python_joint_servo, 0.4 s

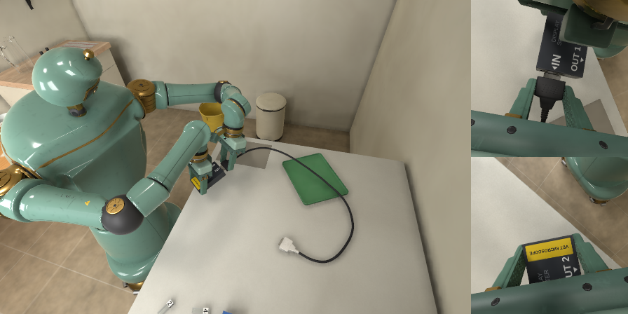R joints 107 -10 -84 82 -141 136 160, 452 89 67, -6 -19 -98, -89 46 -4, 65. L joints 92 48 -58 109 -127 126 77, 515 191 103, -11 -26 -96, -88 48 -4, 39. Torso joints 134. Camera 837 -285 718, -36 60 -72, 89 45 -7
right.servo_j([1.863, -0.175, -1.471, 1.433, -2.458, 2.367, 2.784])
right.gripper.move(0.065)
left.servo_j([1.606, 0.833, -1.018, 1.900, -2.210, 2.197, 1.345])
left.gripper.move(0.039)
torso.move(0.134)

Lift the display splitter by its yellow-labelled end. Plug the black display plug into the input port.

right.servo_j([1.862, -0.171, -1.470, 1.444, -2.465, 2.364, 2.795])
right.gripper.move(0.055)
left.servo_j([1.584, 0.820, -1.004, 1.917, -2.205, 2.186, 1.377])
left.gripper.move(0.029)
